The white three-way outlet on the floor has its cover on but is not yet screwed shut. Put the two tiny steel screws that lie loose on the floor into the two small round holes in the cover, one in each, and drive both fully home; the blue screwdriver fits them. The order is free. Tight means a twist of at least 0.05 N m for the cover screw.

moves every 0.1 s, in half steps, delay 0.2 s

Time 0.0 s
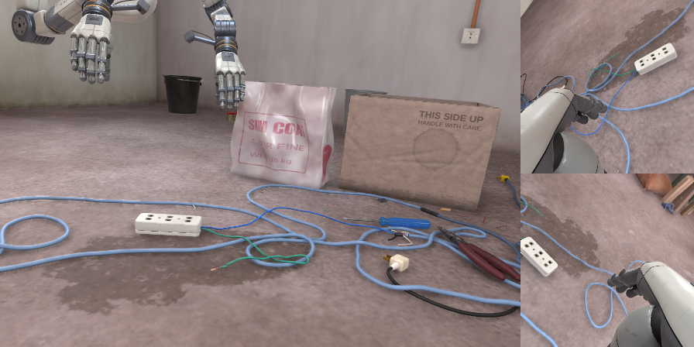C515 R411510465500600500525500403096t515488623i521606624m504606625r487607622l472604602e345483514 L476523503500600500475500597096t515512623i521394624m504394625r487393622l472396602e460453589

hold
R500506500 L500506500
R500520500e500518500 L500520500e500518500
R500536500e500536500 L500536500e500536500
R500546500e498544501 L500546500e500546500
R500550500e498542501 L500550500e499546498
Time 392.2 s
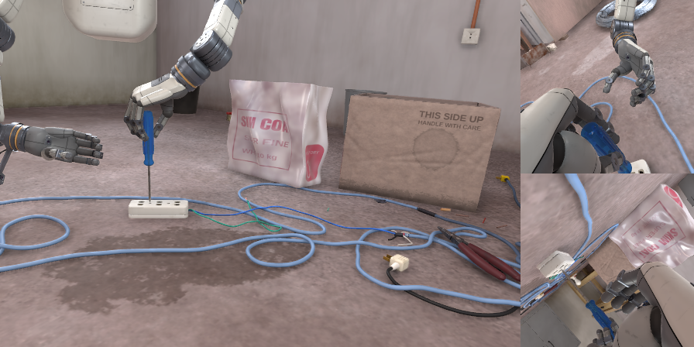C515 R406554446584498446553528580050t515514624i521579625m504579625r488580622l473582609e336489483 L442536444483596521595510530010t516466623i521443626m504439624r487448622l472445609e477454490

L502498504500404500500
L499496503500404500500
L498496501500404500500
L497496499498402501500e508494510
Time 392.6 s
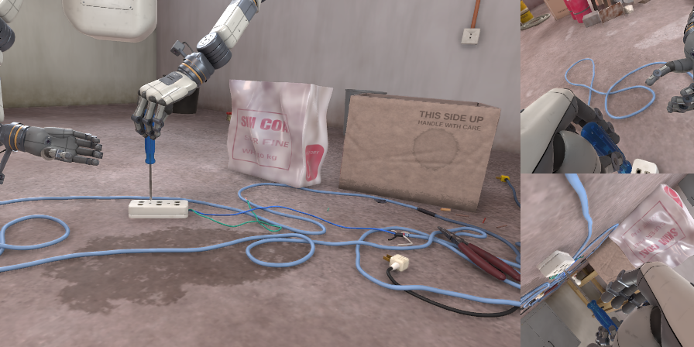C515 R406554446584498445553528580050t515514624i521579625m504579625r488580622l473582609e336489483 L443535444474596507557510581010t515466623i521443626m504439624r487448622l472445609e491448503

L501500502499402498500e502528517
L503504505501402497500
L502502504501402497500
L501500502501398497500e454558466
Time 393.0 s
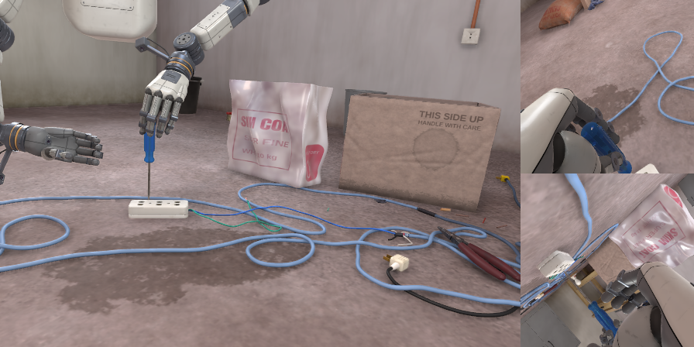C515 R406554446584497446553528580050t515514624i521579625m504579625r488580622l473582609e336489483 L442535444475596487488510599010t515466623i521443626m504439624r487448622l472445609e493447507

L500500500499398498500
L499500498499396498500e423560451
L498502496499394498500
L499502494499394498500
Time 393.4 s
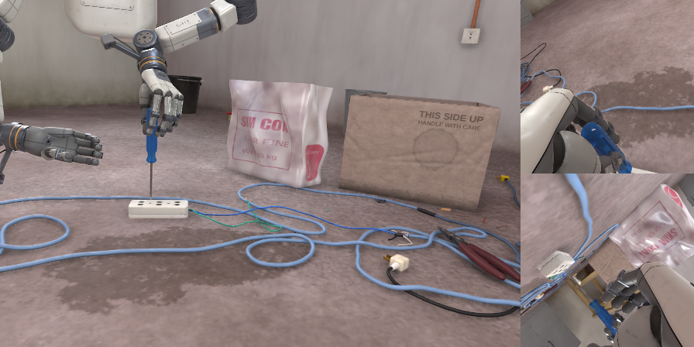C515 R406554446584498446553528580050t515514624i521579625m504579625r488580622l473582609e336489483 L443535445491596474423510563010t515466623i521443626m504439624r487448622l472445609e485460502

L498502496499396498500e406542465
L497502499499400498500
L497500499500434500500
L501500502502476499500
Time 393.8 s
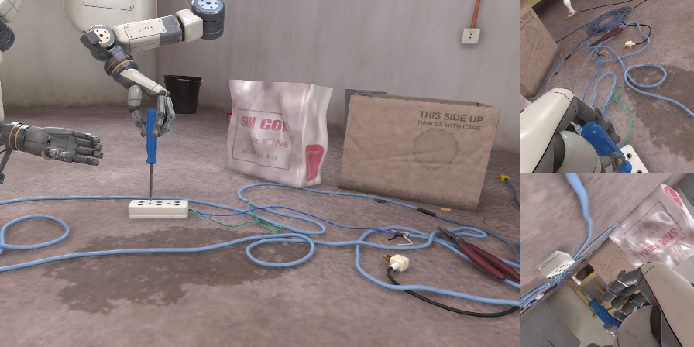C515 R406554446584498446553528580050t515514624i521579625m504579625r488580622l473582609e336489483 L443535444512596475401510489010t515466623i521443626m504439624r487448622l472445609e465471493

hold
hold
L498502496
L496502493
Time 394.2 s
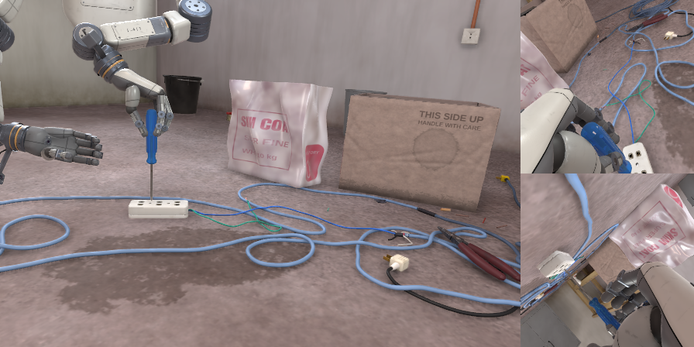C515 R406554446584498445553528580050t515514624i521579625m504579625r488580622l473582609e336489483 L444536445517596479405511470010t515466623i521443626m504439624r487448622l472445609e457474491

L497502495
L499502498
L500508500
L500512500498508501500
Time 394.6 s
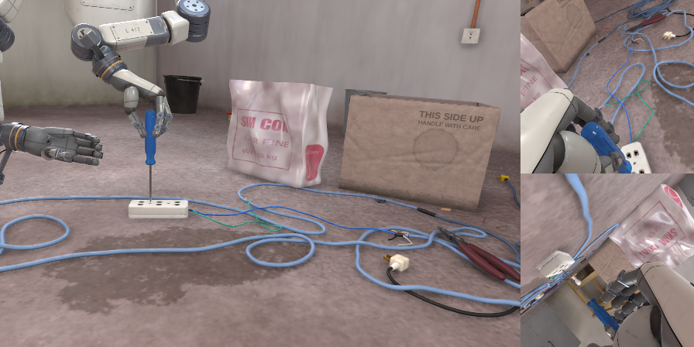C515 R406554446584498446553528580050t515514624i521579625m504579625r488580622l473582609e336489483 L443536444517596479405511470010t515466623i521443626m504439624r487448622l472445609e456474490

L502508499498546501500
L503506501501584502500e576478522
L502506504503604501500
L500506504502608499500e593454531
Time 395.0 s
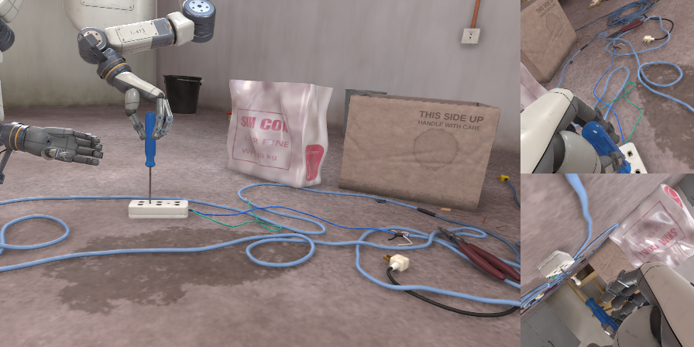C515 R406554446584498445553528580050t515514624i521579625m504579625r488580622l473582609e336489483 L443537443512596474401510492010t516466623i521443626m504439624r487448622l472445609e460474492

L500506504500610500500
L500506504501608502500e582440542
L500506504503604501500
L502508504502604499500e557442537
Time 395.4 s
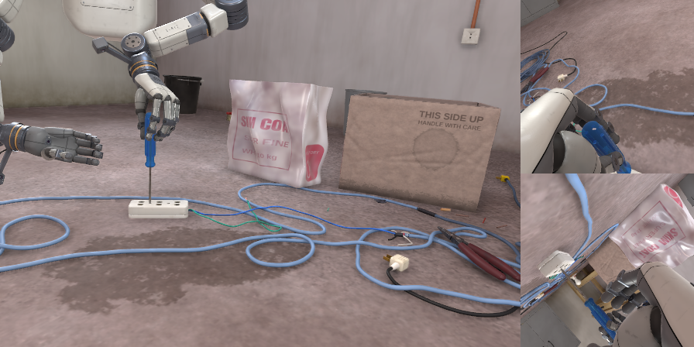C515 R406554446584497445553528580050t515514624i521579625m504579625r488580622l473582609e336489483 L443537443491596473425511565010t516466623i521443626m504439624r487448622l472445609e479464499

L502508504500604500500e540450526
L502506504501600502500e524460514
L502506504500598500500
L502506504500600500500
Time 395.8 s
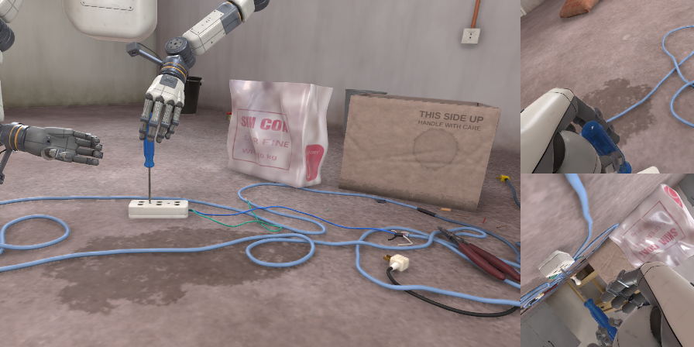C515 R406554446584498445553528580050t515514624i521579625m504579625r488580622l473582609e336489483 L442537443475596487491511599010t516466623i521443626m504439624r487448622l472445609e491451506

L502506504502598499500
L502506504500598500500t499471487m501516493
L502508504500596500500
L501508502500588500500
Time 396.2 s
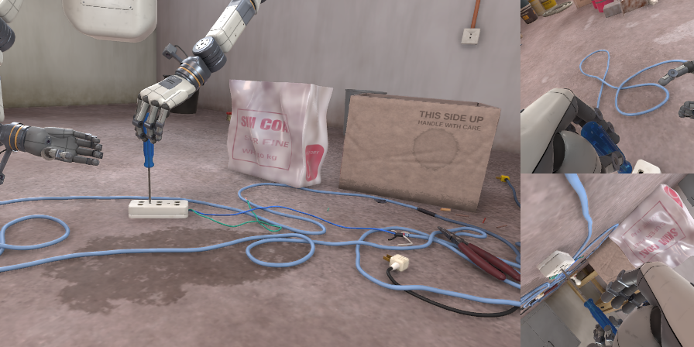C515 R406554446584498446553528580050t515514624i521579625m504579625r488580622l473582609e336489483 L442537443474596507559510580010t516466623i521443626m504439624r487448622l472445609e491448503

L499508503500580500500
L499502503500562500500
L500490504502532499500
L500486504502492499500
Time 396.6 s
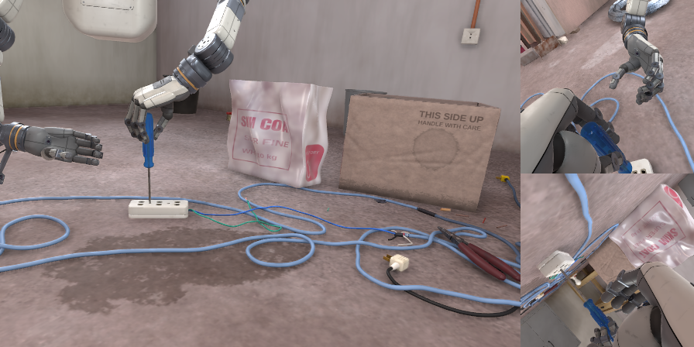C515 R406554446584498446553528580050t515514624i521579625m504579625r488580622l473582609e336489483 L442537444482596521595511531010t516466623i521443626m504439624r487448622l472445609e479454491

L501490502500450500500
L503496501500424500500
L502496504500414500500
L502496504500404500500t504471487i499514494m501517491
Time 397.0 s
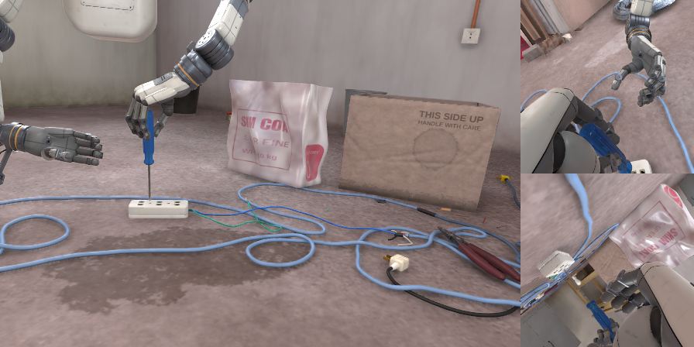C515 R406554446584498445553528580050t515514624i521579625m504579625r488580622l473582609e336489483 L442535444480596518588510546010t513466623i521444626m504438625r487448622l472445609e481452493

L499498503498404501500
L497498499498408501500
L498498501498406501500e506500511
L501498502499404498500e499532514
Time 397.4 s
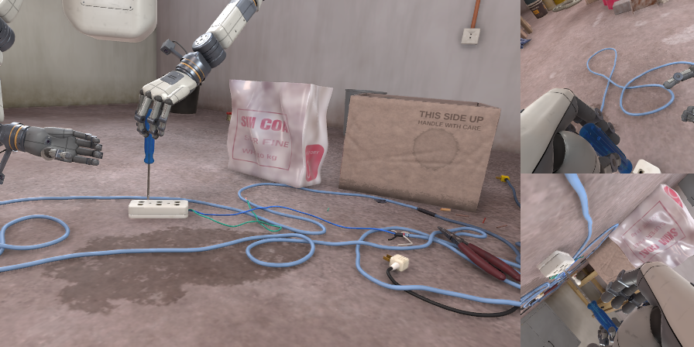C515 R406554446584498445553528580050t515514624i521579625m504579625r488580622l473582609e336489483 L442535444472596501538510592010t513466623i521444626m505438625r487448622l472445609e493446505

L503502505503402496500
L504502503503402496500t505471487
L501502502499398498500e450560463
L500502500499394498500
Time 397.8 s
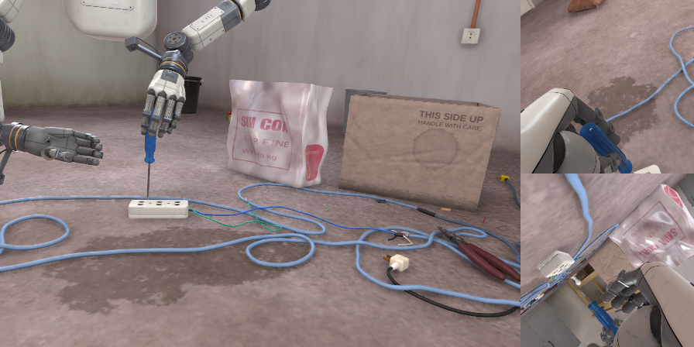C515 R406554446584498446553528580050t515514624i521579625m504579625r488580622l473582609e336489483 L442535444479596483468510594010t513466623i521444626m505438625r487448622l472445609e492450507

L500500496499396498500e420560450
L500502496499396498500
L498502496499394498500t506471487
L497502499499392498500e403542464
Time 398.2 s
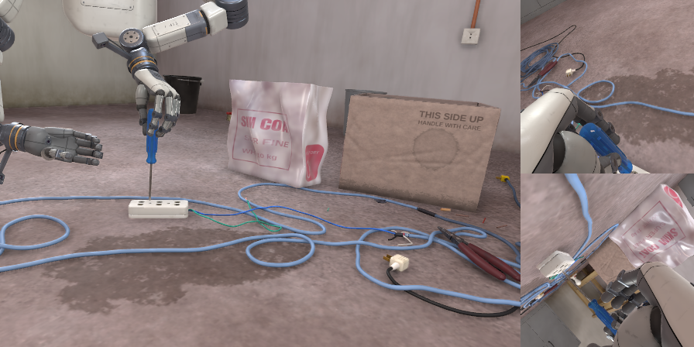C515 R406554446584498446553528580050t515514624i521579625m504579625r488580622l473582609e336489483 L443535444497596473411510544010t513466623i521444626m505438625r487448622l472445609e479463498

L497500499501404497500
L499500498502442499500
L501500502
hold
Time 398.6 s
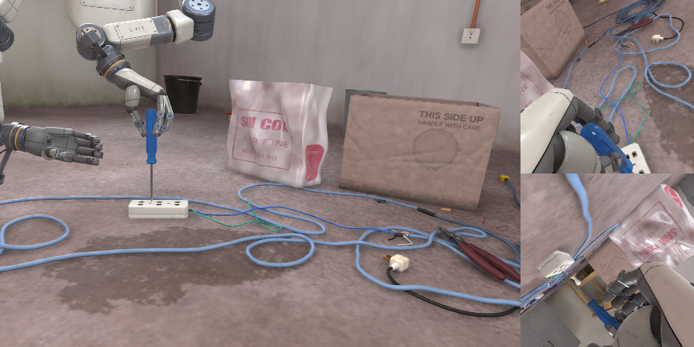C515 R406554446584498446553528580050t515514624i521579625m504579625r488580622l473582609e335489483 L443536444516596478404510473010t515466623i522444626m505438624r487448622l472445609e459473491

hold
L499500498
L495502498
L489502501
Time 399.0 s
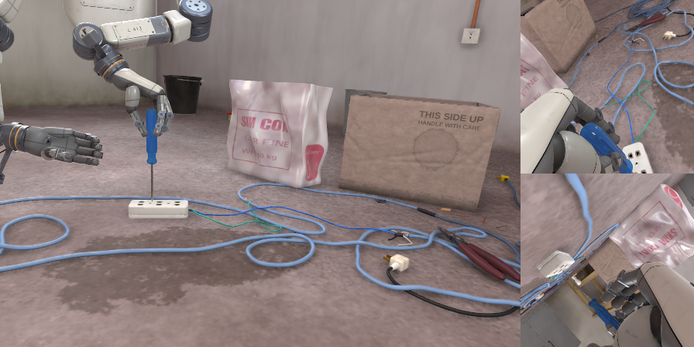C515 R406554446584498445553528580050t515514624i521579625m504579625r488580622l473582609e335489483 L444536445517596479405510470010t515466623i522444626m505438624r487448622l472445609e458473491

L492502502
L498504501
L500510500
L500512500
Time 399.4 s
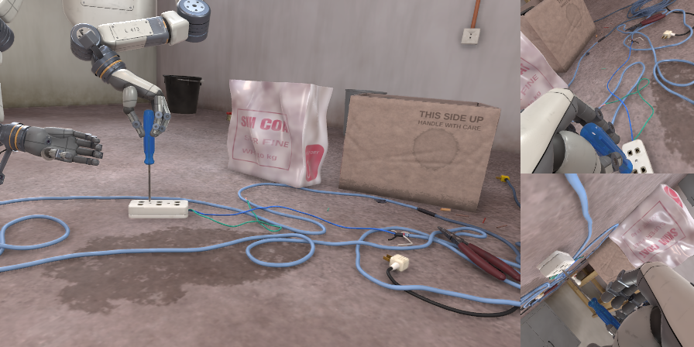C515 R406554446584498446553528580050t515514624i521579625m504579625r488580622l473582609e335489483 L442536445517596479405510470010t515466623i522444626m505438624r487448622l472445609e456474490

L500508500
L498506501500500500500t506471487
hold
hold
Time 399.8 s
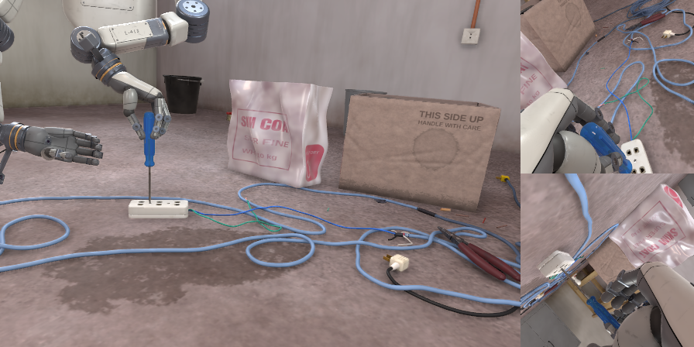C515 R406554446584498445553528580050t515514624i521579625m504579625r488580622l473582609e335489483 L442537445517596479405510470010t515466623i522444626m505439624r487448622l472445609e456474491

L501502502
L501496502
L502496499
hold
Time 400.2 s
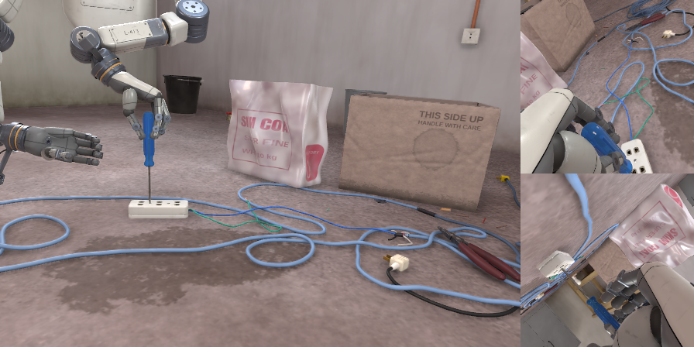C515 R406554446584498446553528580050t515514624i521579625m504579625r488580622l473582609e335489483 L442537445517596479405511470010t516466623i522444626m505439624r487448622l472445609e456474491

L502504499
L502508499500506500500
L503508501500538500500
L504506503500574500500e568480520
